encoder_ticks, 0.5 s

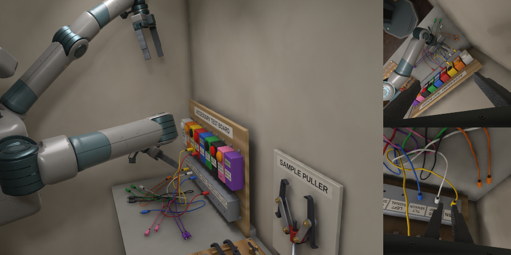R joints 92 1 -108 89 -135 85 -69, 736 59 987, 72 -16 -67, 22 98 0, 20. L joints 137 -16 136 27 57 111 126, 697 89 1486, 13 -19 -97, 82 57 0, 128. Torso joints 752. Base. Camera -49 -1100 1572, 59 76 -28, 78 -62 -6
3090,2061,814,3066,508,3017,1257,20,3612,1865,3591,2355,2696,3309,3485,128,752,0,0,2048

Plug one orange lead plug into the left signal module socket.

3048,2022,733,3030,310,2857,1234,20,3611,1865,3591,2353,2696,3309,3487,128,752,0,0,2048
